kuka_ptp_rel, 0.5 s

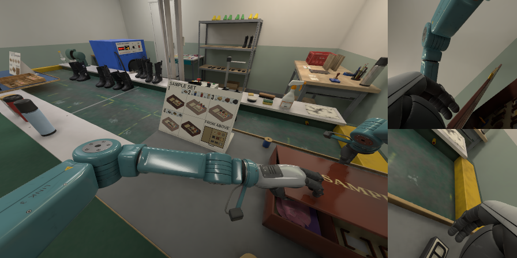R joints -46 129 6 75 87 -41 80, 506 -619 49, -12 -3 -99, 53 -84 -4, 61, tips 15 9 125, 21 85 125, 4 85 125. L joints 83 2 -94 98 46 -4 28, 320 -269 166, -6 -73 -68, 6 68 -73, 36, tips 15 -22 124, 21 -73 125, 4 -73 125. Torso joints 292. Base. Head 0 37. Camera 161 0 490, 80 0 -60, 0 -100 0

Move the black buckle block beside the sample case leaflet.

R: PTP_REL {A1 -2.11, A2 0.57, A3 -0.07, A4 -0.26, A5 -1.25, A6 1.30, A7 2.26}
R: GRIP(59.6)
R: SET_thumb({thumb_x -0.1, thumb_y 1.4, thumb_z 0.0})
R: SET_index({index_x 0.0, index_y -1.1, index_z 0.0})
R: SET_middle({middle_x 0.0, middle_y -1.3, middle_z 0.0})
L: GRIP(34.9)
